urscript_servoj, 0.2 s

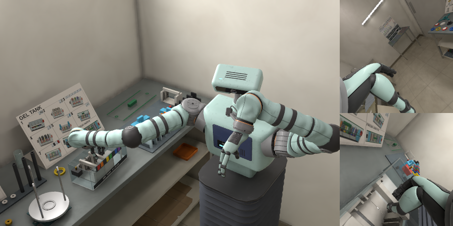R joints 92 32 123 67 -102 -105 132, 324 -606 950, -6 10 -99, -99 -10 5, 11, tips 12 24 105, 16 47 106, 3 48 106. L joints 136 73 -81 96 138 -113 90, 454 188 1352, 0 0 -100, -100 0 0, 81, tips 13 10 103, 18 -89 104, 3 -90 105. Torso joints 262. Base. Camera 1356 685 2203, -66 -53 -54, -60 80 -4
servoj([1.6066, 0.5620, 2.1468, 1.1724, -1.7870, -1.8354, 2.2997]) # right
rq_move(219) # right
set_thumb([0.012, 0.024, 0.105]) # right
set_index([0.016, 0.047, 0.106]) # right
set_middle([0.003, 0.048, 0.106]) # right
servoj([2.3752, 1.2816, -1.4090, 1.6772, 2.4150, -1.9682, 1.5726]) # left
rq_move(0) # left
set_thumb([0.013, 0.010, 0.103]) # left
set_index([0.018, -0.089, 0.104]) # left
set_middle([0.003, -0.090, 0.105]) # left
set_torso([0.262])
set_base([0.000, 0.000, 0.0000])

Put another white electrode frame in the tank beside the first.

rq_move(192) # right
set_thumb([0.012, 0.019, 0.105]) # right
set_index([0.016, 0.054, 0.105]) # right
set_middle([0.003, 0.055, 0.106]) # right
set_base([0.000, 0.000, 0.0006])
